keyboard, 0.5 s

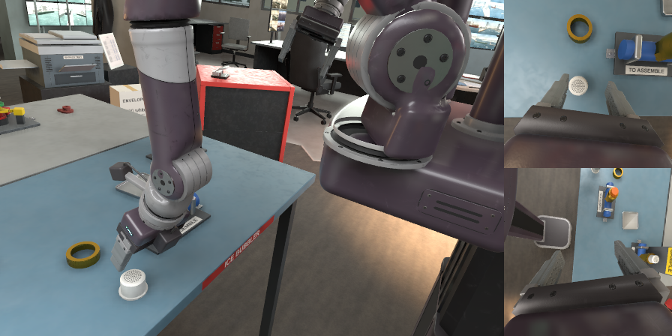R 134 124 840, -32 88 -35, -93 -23 27, 94. L -153 412 477, -37 88 30, 62 0 78, 68. Base. Camera 490, 5 44 90, 99 -11 0

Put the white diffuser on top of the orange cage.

L> a1 f15 s16 q2
